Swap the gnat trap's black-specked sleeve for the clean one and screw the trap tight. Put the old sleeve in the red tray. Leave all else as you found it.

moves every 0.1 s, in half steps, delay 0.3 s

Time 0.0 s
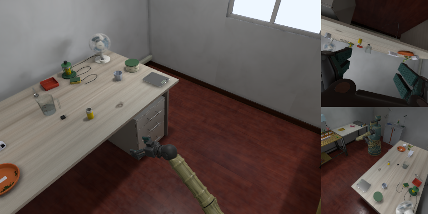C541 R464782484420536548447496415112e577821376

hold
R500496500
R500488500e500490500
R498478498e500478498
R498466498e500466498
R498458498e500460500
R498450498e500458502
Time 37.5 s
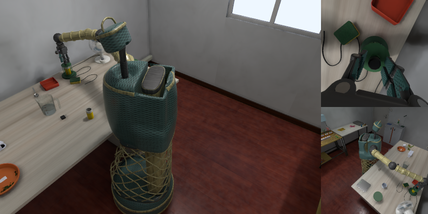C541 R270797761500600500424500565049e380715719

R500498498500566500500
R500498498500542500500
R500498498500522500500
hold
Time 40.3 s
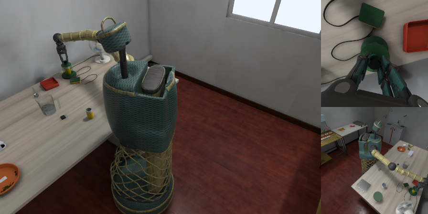C541 R270797761501600500405501469029e381718720

R500494498500438502500
R500494498500414502500
R500494498500408502500
R500494498500408502500
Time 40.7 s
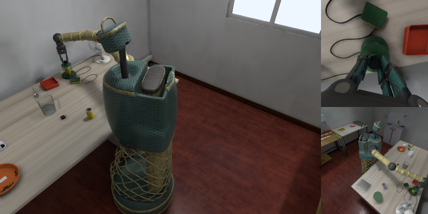C541 R270797761501600500410501456029e381718720

R500494498500408502500
R500494498500406502500
R500494498500406502500
R500494498500406500500
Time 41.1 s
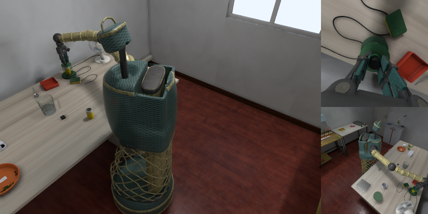C541 R270797761501600500459501409029e382720721

R500494498500408500500
R500494498500420500500
R500494498500438500500
R500496498500462500500
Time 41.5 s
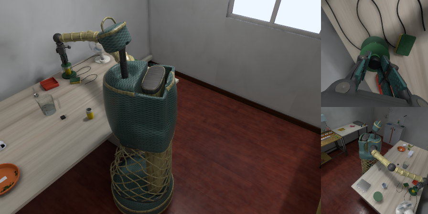C541 R270797761500600500537500407029e383722722

hold
R500500498500498500500
hold
hold
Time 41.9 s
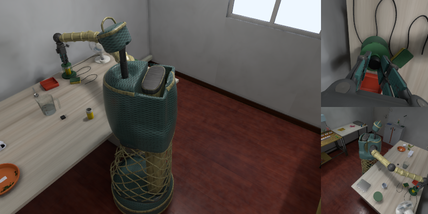C541 R270796761500600500564500423029e383722722

R500494498500498500500
R500488498500494500500
R504480496500486500500
R508474494500478500500
R522478491500472500500
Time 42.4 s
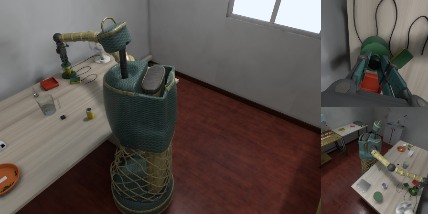C541 R270796761500600500565500424028e383722722

R543488486500468500500
R561502483500466500500
R577516478498464500500
R585526474498464498500
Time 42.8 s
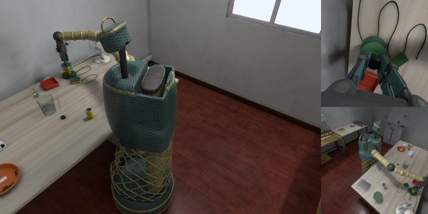C541 R272792760500600501576500434028e387720724

R590530473498464498500
R590532473498464500500
R585536474500464500500
R577542478500462498500
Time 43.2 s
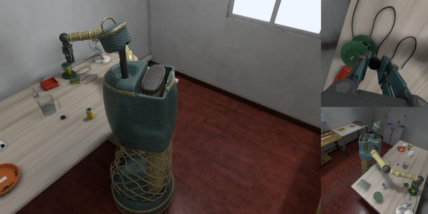C541 R288795756500600501590501457028e405719733

R565552479498462498500
R555564483498464498500
R545570486500464498500
R539570488500466500500
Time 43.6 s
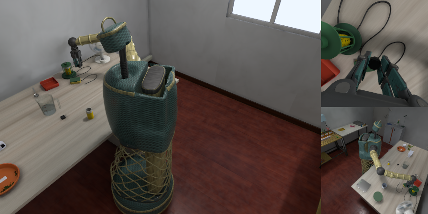C541 R306803750499600501599501484028e425723739

R537570488500466500500
R533564490500472500500
R522554491500478500500
R514542493500486500500
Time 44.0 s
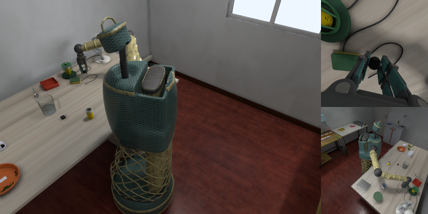C541 R317819747500600500599500512028e433729741

R506528496500494500500
R502516498
R500508498
R500506498
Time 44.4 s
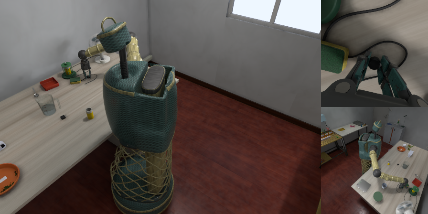C541 R322831746500600500596500529028e435732742

hold
hold
R500502500
R500500500500500500520
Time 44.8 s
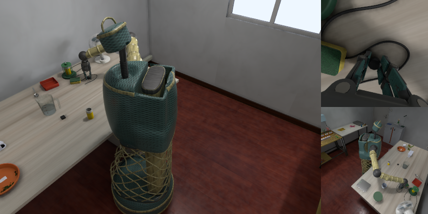C541 R322833746500600500596500529029e435732742

hold
hold
hold
hold
hold
